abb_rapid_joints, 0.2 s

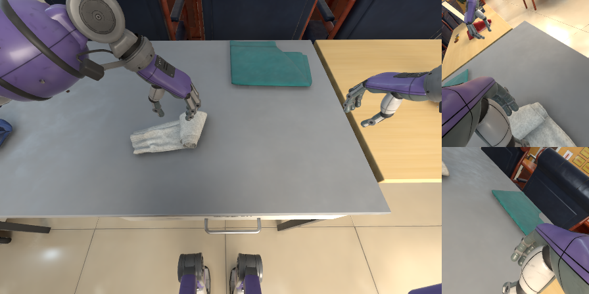R joints 16 112 -7 117 -86 23 -173, 468 -342 852, 0 -1 -100, 91 41 -1, 37, tips 15 21 124, 21 72 125, 4 73 125, -12 72 121. L joints 99 47 -64 108 91 -79 -32, 469 114 855, -1 17 -99, -3 98 17, 50, tips 15 -14 124, 21 -80 125, 4 -80 125, -13 -80 121. Torso joints 329. Base. Head 0 60. Camera 180 0 1192, 50 0 -87, 0 -100 0
T_ROB_R: MoveAbsJ [16.2,111.5,-6.8,117.4,-86.3,22.8,-173.4], vmax, fine, tool0;
T_ROB_R: g_MoveTo 36.6;
T_ROB_R: Set_thumb [15.1,20.9,124.1];
T_ROB_R: Set_index [20.8,72.3,124.9];
T_ROB_R: Set_middle [3.8,72.8,125.0];
T_ROB_R: Set_ring [-12.5,72.5,121.2];
T_ROB_L: MoveAbsJ [98.9,46.9,-63.8,108.2,91.0,-79.3,-31.7], vmax, fine, tool0;
T_ROB_L: g_MoveTo 50.4;
T_ROB_L: Set_thumb [15.2,-14.2,124.3];
T_ROB_L: Set_index [20.6,-79.6,125.0];
T_ROB_L: Set_middle [3.8,-79.6,125.3];
T_ROB_L: Set_ring [-12.8,-79.6,121.5];
Set_torso [328.6];
Set_base [0.0,0.0,0.0];
Set_head [-0.1,60.1];

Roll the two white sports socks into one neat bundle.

T_ROB_R: MoveAbsJ [16.3,111.5,-6.8,117.4,-86.3,22.8,-173.4], vmax, fine, tool0;
T_ROB_R: g_MoveTo 36.8;
T_ROB_R: Set_thumb [14.9,20.3,124.1];
T_ROB_R: Set_index [20.8,72.8,124.7];
T_ROB_R: Set_middle [3.8,72.9,124.6];
T_ROB_L: MoveAbsJ [99.1,46.6,-63.8,108.2,90.9,-79.5,-31.5], vmax, fine, tool0;
T_ROB_L: g_MoveTo 50.3;
T_ROB_L: Set_thumb [15.2,-14.3,124.3];
T_ROB_L: Set_index [20.6,-79.5,125.0];
T_ROB_L: Set_middle [3.8,-79.5,125.4];
T_ROB_L: Set_ring [-12.5,-80.3,122.3];
Set_base [-0.1,0.1,0.0];
Set_head [-0.1,60.0];
